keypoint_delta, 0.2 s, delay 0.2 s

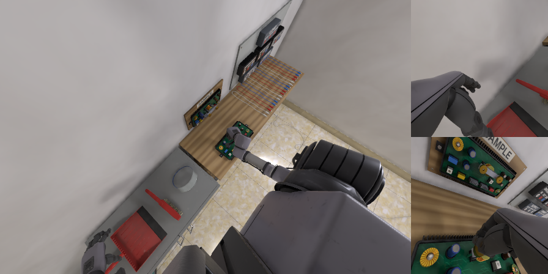R 164 908 354, -1 100 1, -24 -1 97, 0, tips 23 51 120, 21 58 128, 5 55 125, -12 43 56, -28 40 51. L -387 690 -212, -9 100 -1, 63 5 -78, 96, tips 15 12 123, 26 -105 124, 5 -106 125, -16 -106 122, -40 -102 103. Base. Camera 1806, 0 93 36, 100 0 0

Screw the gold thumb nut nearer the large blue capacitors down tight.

R503501499499499499501499499t501534474i497464482m500478486r500500500l500499500 L502501499501500499501500499
